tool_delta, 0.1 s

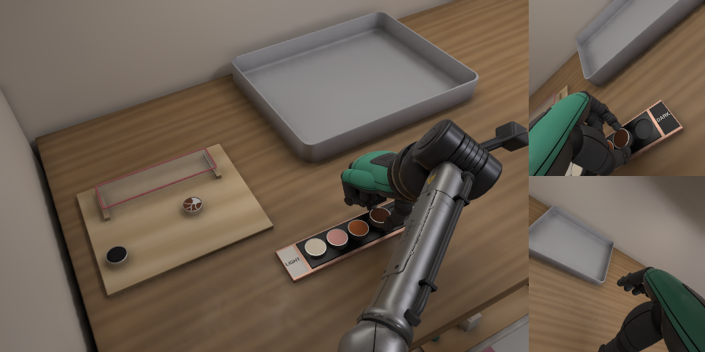R 384 238 500, 0 100 0, -29 0 96, 96, tips 15 -12 123, 21 106 124, 4 106 125, -13 107 122, -28 104 102. L 136 530 439, 0 100 -1, 44 -1 -90, 14, tips 16 -27 124, 16 -66 125, 7 -45 63, -10 -42 56, -22 -42 51. Base. Camera 1360, -3 71 70, 100 4 0

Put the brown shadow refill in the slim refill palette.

R500500500 L500500504500500500486t501489497i501511497m500501501r500500500l501500500
